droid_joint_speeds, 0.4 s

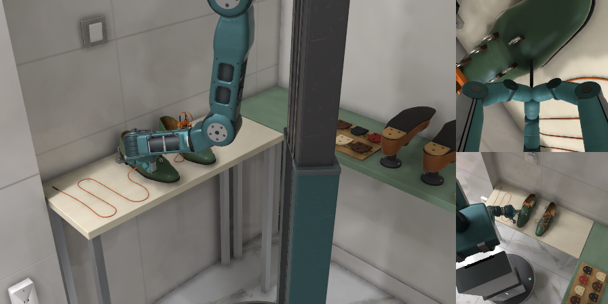R joints 18 0 78 -69 -76 -59, 357 -261 64, 17 -51 -84, 42 81 -41, 0, tips 0 -7 138, 7 4 138, -6 4 136. Torso joints 828. Base. Camera 148 1215 934, -4 -87 -49, -100 5 -1

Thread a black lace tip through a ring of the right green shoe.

[0.11, -0.22, 0.08, -0.35, 0.61, -0.20, 1.00, 0.000, 0.000, 0.000, 0.000, 0.000, 0.000, 0.000, 0.000, 0.000, 0.000, 0.000, 0.000, 0.000]
